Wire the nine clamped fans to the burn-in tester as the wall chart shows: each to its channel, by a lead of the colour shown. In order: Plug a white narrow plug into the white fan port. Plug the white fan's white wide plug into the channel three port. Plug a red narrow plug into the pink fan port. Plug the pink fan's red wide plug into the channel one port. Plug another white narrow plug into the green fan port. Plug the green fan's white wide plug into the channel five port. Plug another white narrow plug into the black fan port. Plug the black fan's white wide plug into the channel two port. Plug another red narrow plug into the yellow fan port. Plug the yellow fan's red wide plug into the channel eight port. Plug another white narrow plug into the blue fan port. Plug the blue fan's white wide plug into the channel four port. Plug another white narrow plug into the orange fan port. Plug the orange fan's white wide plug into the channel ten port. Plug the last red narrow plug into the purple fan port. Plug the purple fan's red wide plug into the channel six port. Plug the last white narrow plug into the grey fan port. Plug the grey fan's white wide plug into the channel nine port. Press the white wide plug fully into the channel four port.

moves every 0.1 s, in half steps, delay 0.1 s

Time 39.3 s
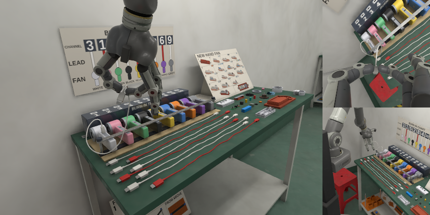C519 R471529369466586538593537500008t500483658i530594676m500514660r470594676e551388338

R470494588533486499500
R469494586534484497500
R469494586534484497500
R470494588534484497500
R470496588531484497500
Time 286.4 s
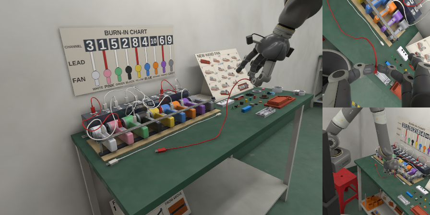C519 R582541425466588533518472594004t500484658i530594676m500512661r470595676e595387369

R419492555511520530500
R421492556511522530500
R421496556510522532500
R424498553511520530500e480538536
R428504551511520530500e478544539
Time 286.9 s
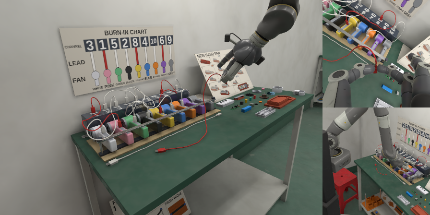C519 R560539440451573548544473586004t500484658i530594676m500512661r470595676e594393376

R430512548511520530500
R438522545511520530500
R445530543511518530500
R451538540510518532500
R456542536510518532500
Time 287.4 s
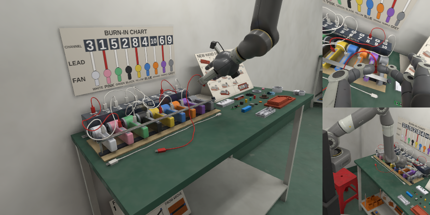C519 R542544454443553563565481574004t500484658i530594676m500512661r470595676e590408388

R462544533510516529500
R465546528508516525500
R475542521506512518500e498578530
R483536511504506511500
R490530505502504507500
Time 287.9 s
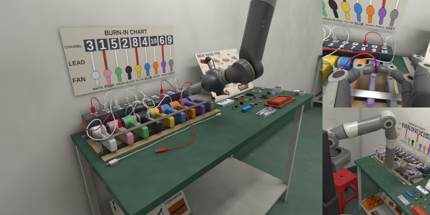C519 R533555462443536574577493564004t500484658i530594676m500512661r470595676e591432400

R499526502t500507496i500499501m500489494r500499500
R501520498t500505497m500493496
R501512498
R500504500
hold
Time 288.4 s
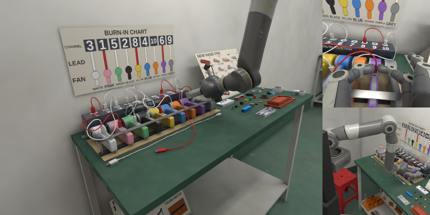C519 R533560462443534575578494562004t500484657i530594677m500512661r470594676e591439403

hold
R500502500
R500504500
R500508500
R500510500
R500512500
R500510500
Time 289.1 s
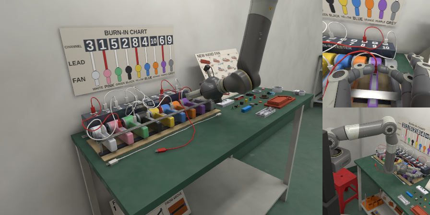C519 R533561462443534575578494562004t500484657i530594677m500512661r470594676e591441403

R500506500
R500506500
Rt500506497i500501499m500491496r500501500
Rt500507496m500490495
Rt500508496m500488494
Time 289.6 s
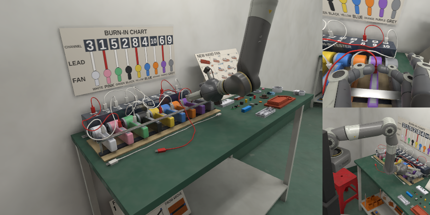C519 R533563462443534575578494562005t500484657i530594677m500512661r470594676e591443403

Rt500508495m500486492
Rt500510494m500483490
R500502500497500497500t500511493m500482489
R500502500492500494500
R499502502485500487500
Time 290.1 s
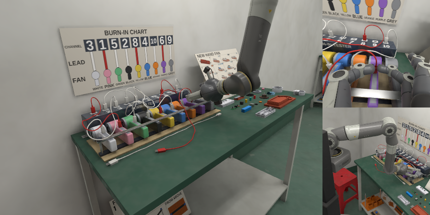C519 R533563462443535574578494562004t500484657i530594676m500512662r470595676e591442403

R499502502479502482500t500510494m500484490r500499500
R497502500474502481500t500508495i500499501m500485492
R498502499473502480500t500505497m500490495r500498501
R498504499477502481500t500506496m500489494r500500501
R500506500482502484500t500507496m500487493r500501500
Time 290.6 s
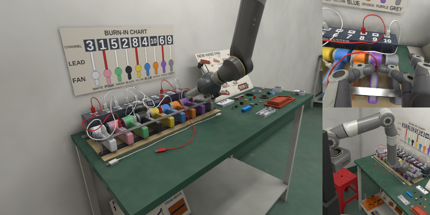C519 R532563463451557566578495563004t500485657i530594676m500512662r470594676e583428397

R498512499488502490500t500508495m500485492
R497518500t500509495i500501500m500484491
R499520502t500510494m500482490
R500520500t500511495m500481489
hold
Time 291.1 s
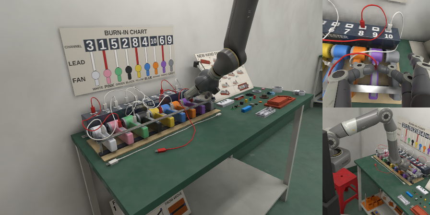C519 R532564462457567561578494562005t500484657i530595677m500512661r470595677e579425395

R500512500
R499512502
hold
hold
R499510502
R499508502e493504499
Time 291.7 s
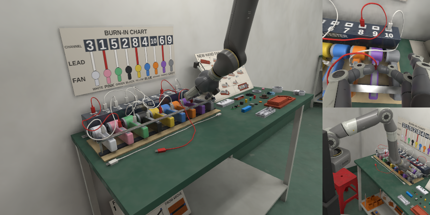C519 R533565462457567561578494562005t500484658i530595677m500512661r470595677e579425395

R499504502e494500498
R500498500e498498499
R499496502e501496498
R499496502e500498500
Rt500508495i500499500m500486492r500499500e498498499
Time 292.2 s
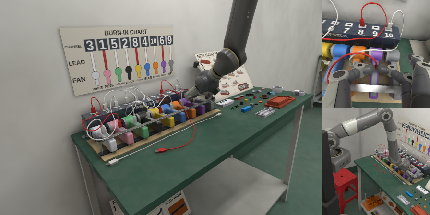C519 R533565462457567560578494562004t500484658i530595677m500512661r470595677e579424394

Rt500507495m500488493
Rt500506496i500499500m500489494
Rm500490494
Rt500505497m500492495
Rt500502499m500497498
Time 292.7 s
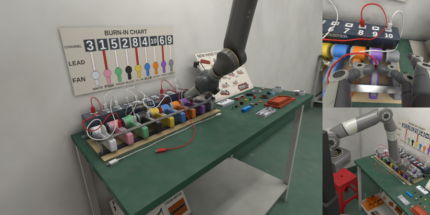C519 R533565462457567560578494562004t500484659i530593677m500512661r470593677e579424394

R500500500t500499500m500501500
Rt500497500m500502500
Rt500496500m500504500
Rt500493500i500508497m500508500r500507497
R501502498t500496499i500519490m500506499r500517491
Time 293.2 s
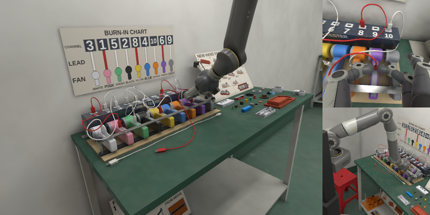C519 R532565462457567561578494562009t500481659i530593677m500514661r470594677e579425394

Rt500498499i500523486r500517491
Ri500519487r500516490
R501498498i500513490r500515489
R504492493i500509493r500513490
R509484486
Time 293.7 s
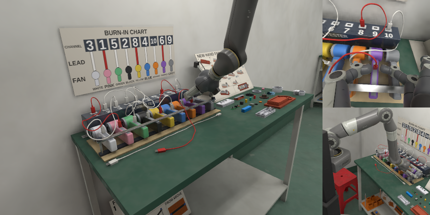C519 R533564462457567561578494562017t500478657i530620661m500519660r470618663e579424394

R515474479
R517466470497502500500t500493501i500501499m500508500r500502498
R514462459493508502500t500485501m500516501
R507466451486514504500t500484503m500516502
R501470443481522504500
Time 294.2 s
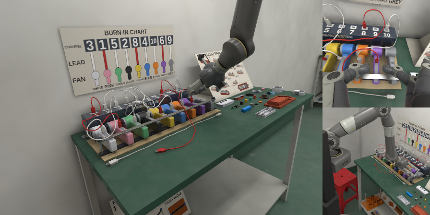C519 R537556454459568560581497559035t500470658i530623658m500529661r470624657e581415390

R496474439476526506500i500502498
R492476438476528506500
R492480441476528506500
R488484443476528506500
R486488449478528505500
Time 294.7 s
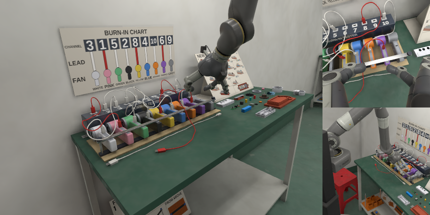C519 R536550437468578554593513536051t500461660i530623659m500536662r470625657e579402380

R480492452478528505500i500503497
R477498457476528506500
R475504461476528506500
R474506465478528505500
R472506465478528505500
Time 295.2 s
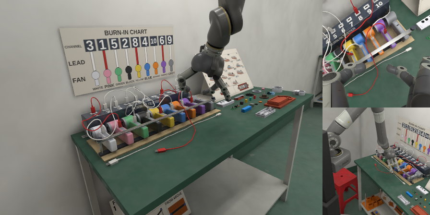C519 R530549424477587543597524505051t500462661i530622659m500536662r470625657e572396371

R470506464479526506500
R474508465479526506500
R474508465478528505500
R472508465478528505500
R472508465479528506500
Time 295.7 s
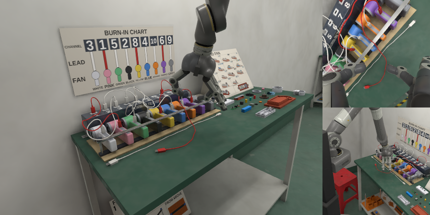C519 R523551414481594529593527473051t500462661i530622659m500536662r470625657e561396364

R474508465479528506500
R476508467478528508500
R473508467478526508500e476508488
R474510465478526505500t500508497i500502498m500492498e478510489
R474510465478528505500t500512497m500488498e481510492
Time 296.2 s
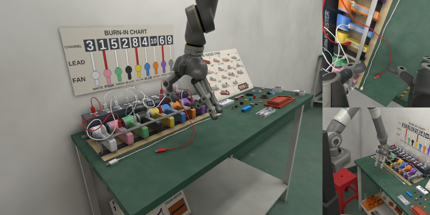C519 R515553404481597515579524444051t500462661i530622659m500536662r470625657e552398357

R474508465479528506500e484510494
R476508467479528506500t500507499i500503497e487510497
R474510465478528508500t500507500m500494500e489512504
R473516467479526506500t500502500i500503497m500498499r500500501e489516509
R476522467479526506500t500504498i500501499m500494497r500495504e490522515
